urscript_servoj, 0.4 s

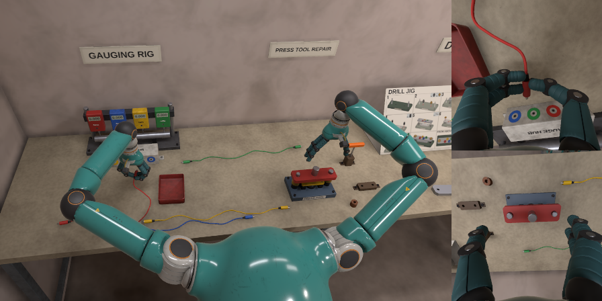R joints 5 126 52 97 126 -105 -52, 417 -336 1064, -1 0 -100, 1 100 0, 126, tips 0 -75 146, 12 74 147, -12 74 147. L joints 113 88 -72 92 102 -95 -75, 535 370 907, -1 0 -100, 29 96 0, 4, tips 0 11 128, 12 -9 129, -12 -11 130. Torso joints 344. Base. Camera -371 227 1923, 70 -16 -70, -17 -98 5
servoj([0.0879, 2.2059, 0.9102, 1.7016, 2.2008, -1.8323, -0.9115]) # right
rq_move(0) # right
set_thumb([0.000, -0.075, 0.146]) # right
set_index([0.012, 0.074, 0.147]) # right
set_middle([-0.012, 0.074, 0.147]) # right
servoj([1.9774, 1.5410, -1.2639, 1.6130, 1.7839, -1.6640, -1.3161]) # left
rq_move(247) # left
set_thumb([0.000, 0.011, 0.128]) # left
set_index([0.012, -0.009, 0.129]) # left
set_middle([-0.012, -0.011, 0.130]) # left
set_torso([0.344])
set_base([0.000, 0.000, 0.0000])

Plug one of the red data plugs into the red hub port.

servoj([1.9322, 1.4501, -1.2809, 1.3354, 1.7303, -1.6384, -1.2998]) # left
rq_move(255) # left
set_thumb([0.000, -0.005, 0.116]) # left
set_index([0.012, 0.005, 0.121]) # left
set_middle([-0.012, 0.005, 0.120]) # left
set_base([0.000, 0.000, 0.0001])
